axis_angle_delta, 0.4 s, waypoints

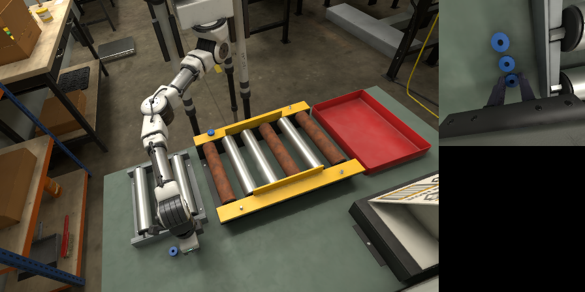R 843 -280 15, 0 0 -100, -100 -2 0, 27. Base. Camera 1137 -170 768, -65 8 -76, 28 95 -15

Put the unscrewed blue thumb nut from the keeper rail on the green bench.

gripper: 3.8
base: 0.0 0.0 0.0
